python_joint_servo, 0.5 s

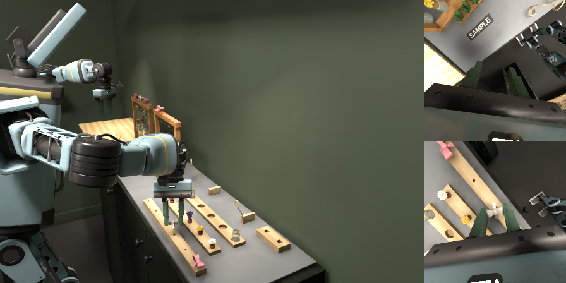R joints 108 73 -110 114 79 -93 -20, 358 -446 76, -13 -28 -95, -89 46 -1, 31. L joints 135 75 -109 122 -75 97 -3, 348 362 236, -1 -1 -100, -76 -65 2, 51. Torso joints 502. Base. Camera 45 -1235 602, 46 83 -31, 87 -49 1
right.servo_j([1.881, 1.277, -1.926, 1.996, 1.373, -1.621, -0.357])
right.gripper.move(0.031)
left.servo_j([2.359, 1.301, -1.910, 2.124, -1.301, 1.687, -0.055])
left.gripper.move(0.051)
torso.move(0.502)
base.move(0.000, 0.000, 0.000)

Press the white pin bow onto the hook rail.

right.servo_j([1.980, 1.103, -1.825, 2.072, 1.464, -1.744, -0.504])
right.gripper.move(0.026)
left.servo_j([2.356, 1.301, -1.912, 2.124, -1.303, 1.685, -0.055])
